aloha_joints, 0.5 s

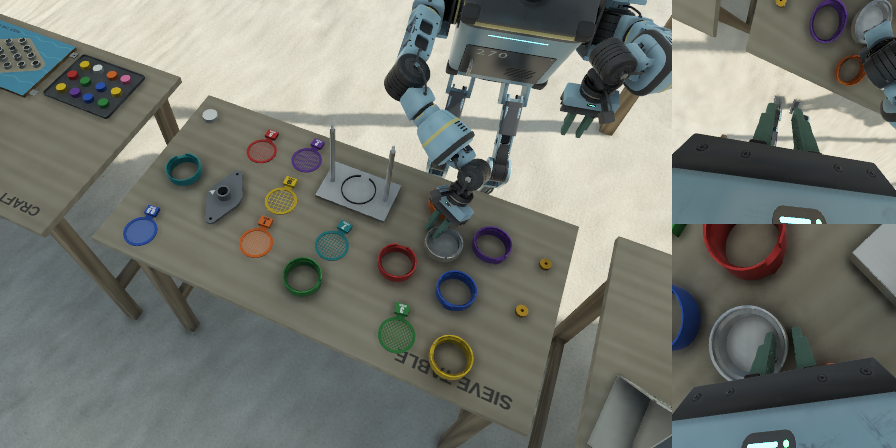R joints 121 9 -113 66 72 -75 105, 669 -122 25, 35 -31 -89, -66 -75 0, 24. L joints 146 29 -89 89 113 -104 63, 504 138 328, 0 0 -100, 0 -100 0, 24. Torso joints 366. Base. Camera 1442 -218 1241, -51 -12 -85, -24 97 1
[2.550, 0.508, -1.550, 1.553, 1.974, -1.816, 1.098, 0.22, 2.107, 0.161, -1.964, 1.151, 1.249, -1.311, 1.830, 0.22, 0.366, 0.000, 0.000, 0.000]

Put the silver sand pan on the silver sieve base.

[2.550, 0.508, -1.550, 1.553, 1.974, -1.816, 1.098, 0.22, 2.107, 0.163, -1.963, 1.155, 1.248, -1.310, 1.832, 0.00, 0.366, 0.000, 0.000, 0.000]
